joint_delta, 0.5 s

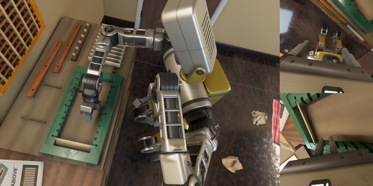R joints 80 23 -81 95 -100 68 -86, 480 33 95, 19 43 -88, -35 -81 -47, 18. L joints 127 37 -77 130 -44 96 -81, 217 103 285, 0 0 -100, 0 -100 0, 110. Torso joints 363. Base. Camera 403 340 950, -20 -42 -89, -97 20 12

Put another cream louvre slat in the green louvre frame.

R526669499654564612486500 L500499500500500500500500 B500500500
